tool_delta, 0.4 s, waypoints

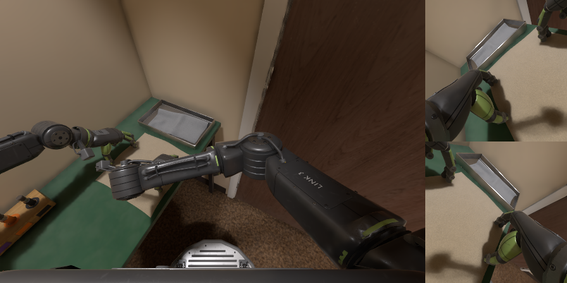R -154 531 264, 1 100 2, 34 -3 94, 78, tips 15 0 124, 24 93 125, 6 93 125, -10 41 66, -21 39 59. L -335 531 360, 1 100 0, -59 1 -81, 78, tips 15 0 124, 24 -93 126, 7 -93 125, -10 -40 66, -21 -39 59. Base. Head 0 52. Camera 553, 0 79 62, 100 0 0

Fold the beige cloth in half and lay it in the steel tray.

R501498507500500500501t500500500i500501500m500500500r500500500l499500500 L503497508500500500499t500500500i500500500m500501500r500500500l500500500 B500500500 E499500
